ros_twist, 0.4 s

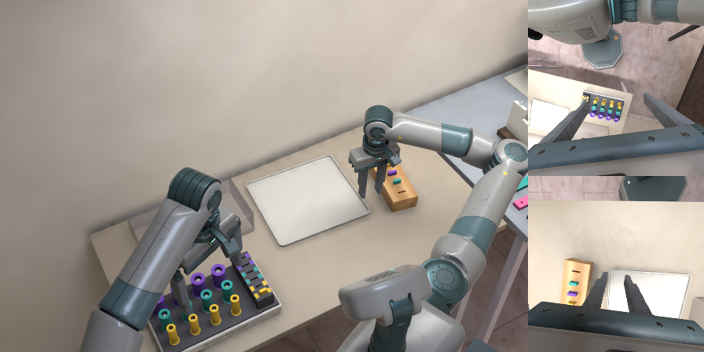R 424 -526 129, 0 1 -100, 50 87 1, 39. L 369 132 488, 0 0 -100, 0 100 0, 128. Base. Camera -198 573 1550, 46 -49 -74, -76 -65 -4

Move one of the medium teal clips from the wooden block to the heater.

right_twist: {linear: {x: -0.017, y: -0.218, z: -0.027}, angular: {x: 0.01, y: -0.01, z: -0.08}}
right_gripper: {position: 0.039}
left_twist: {linear: {x: 0.000, y: 0.000, z: 0.000}, angular: {x: 0.00, y: 0.00, z: 0.00}}
left_gripper: {position: 0.128}
cmd_vel: {linear: {x: 0.000, y: 0.000}, angular: {z: 0.000}}
